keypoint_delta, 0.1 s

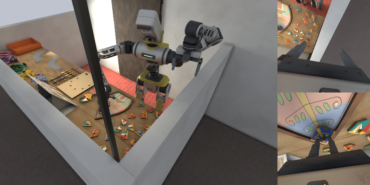R -319 919 812, -30 91 -30, 71 0 -70, 28. L 235 421 654, 0 100 0, 87 0 -49, 110. Base. Camera 960, -1 66 75, 100 1 0

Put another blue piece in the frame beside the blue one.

R501486497500500501500500501 B500500500
